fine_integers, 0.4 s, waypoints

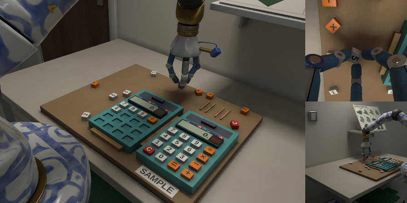R 629 36 874, 0 -1 -100, -93 37 0, 20, tips 0 -18 146, 16 9 146, -15 9 146. Base. Camera 17 -328 1252, 66 51 -55, 64 -77 5
62931,3586,87362,17534,-26006,122,2002,0,-1789,14632,1625,943,14638,-1481,906,14622,0,0,0

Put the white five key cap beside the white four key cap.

57451,4278,88158,7866,-30641,-42,523,0,-1175,14389,805,497,14285,-715,435,14234,-5,9,0
